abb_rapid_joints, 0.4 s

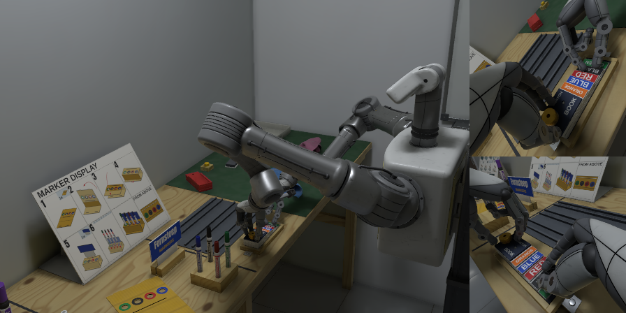R joints 64 65 -91 126 38 -16 90, 519 -51 35, -31 59 -74, 88 47 0, 1, tips 17 38 134, 17 62 135, 7 47 80, -11 44 72. L joints 112 48 -117 122 -131 39 -86, 516 69 53, 0 0 -100, -88 48 0, 34, tips 14 -25 134, 26 -75 136, 7 -76 135, -11 -44 70. Torso joints 632. Base. Camera -184 1319 916, 48 -79 -39, -86 -50 -3
T_ROB_R: MoveAbsJ [64.3,64.7,-91.1,125.5,37.8,-15.7,90.0], vmax, fine, tool0;
T_ROB_R: g_MoveTo 0.7;
T_ROB_R: Set_thumb [16.5,37.9,133.8];
T_ROB_R: Set_index [17.3,62.4,135.4];
T_ROB_R: Set_middle [6.9,47.2,80.3];
T_ROB_R: Set_ring [-10.7,43.5,71.5];
T_ROB_L: MoveAbsJ [112.0,47.9,-117.2,122.4,-131.3,39.4,-86.4], vmax, fine, tool0;
T_ROB_L: g_MoveTo 34.3;
T_ROB_L: Set_thumb [14.4,-25.3,134.1];
T_ROB_L: Set_index [25.6,-75.5,135.5];
T_ROB_L: Set_middle [6.9,-76.2,135.4];
T_ROB_L: Set_ring [-10.7,-43.5,70.3];
Set_torso [631.8];
Set_base [0.0,0.0,0.0];

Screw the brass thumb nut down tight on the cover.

T_ROB_R: MoveAbsJ [64.2,64.7,-91.2,125.5,37.8,-15.7,90.0], vmax, fine, tool0;
T_ROB_R: g_MoveTo 3.2;
T_ROB_R: Set_thumb [16.6,36.2,134.5];
T_ROB_R: Set_index [17.3,62.5,136.0];
T_ROB_R: Set_middle [6.8,46.7,80.2];
T_ROB_R: Set_ring [-10.7,43.5,71.1];
T_ROB_L: MoveAbsJ [110.5,42.8,-111.5,122.4,-124.6,60.8,-66.4], vmax, fine, tool0;
T_ROB_L: g_MoveTo 34.4;
T_ROB_L: Set_thumb [14.6,-25.4,134.1];
T_ROB_L: Set_index [25.6,-75.6,135.5];
T_ROB_L: Set_middle [6.9,-76.7,135.5];
T_ROB_L: Set_ring [-10.7,-43.6,70.6];
Set_torso [631.0];
Set_base [0.1,0.0,0.0];
